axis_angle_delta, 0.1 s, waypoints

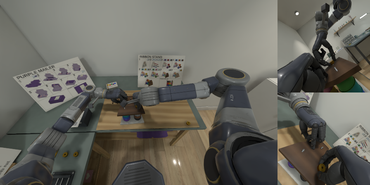R 440 -55 166, -1 0 -100, 99 17 -1, 17, tips 15 31 124, 24 63 125, 6 62 125, -10 42 56, -22 41 52. L 484 13 155, -18 -69 -70, 18 67 -72, 0, tips 21 -44 80, 17 -47 124, 6 -44 75, -10 -40 66, -23 -38 59. Base. Camera 110 -13 646, 67 -10 -73, -15 -99 0

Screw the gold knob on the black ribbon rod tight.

right position: 0.2 0.0 -0.1; rotation: -0.01 0.00 -1.00 40.4; gripper: 0.2; thumb: 0.1 1.1 -0.3; index: -0.1 -0.5 -0.2; middle: 0.0 -0.4 -0.2; ring: -0.1 0.1 -0.1; little: 0.0 0.0 0.0
left position: 0.0 0.0 -1.2; rotation: 0.98 0.15 -0.10 1.0; thumb: 0.0 0.0 0.0; index: 0.3 1.5 -0.7; middle: 0.0 0.0 0.0; ring: 0.0 0.0 0.0; little: 0.0 0.0 0.0
base: 0.0 0.0 0.0
